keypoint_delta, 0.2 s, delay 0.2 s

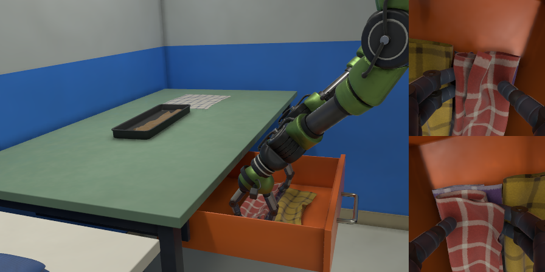R 191 512 1160, -8 100 3, 89 8 -45, 47, tips 0 -33 146, 12 29 147, -12 33 146. L 101 513 933, -8 100 3, -95 -8 29, 48, tips 0 34 146, 12 -31 147, -12 -31 147. Base. Camera 1204, -1 28 96, 100 5 0

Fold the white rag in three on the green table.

R493501503507504498517498492t500498500i500505500m500502500 L493500504507505496517498493t500502500i500497500m500496500 B500500500
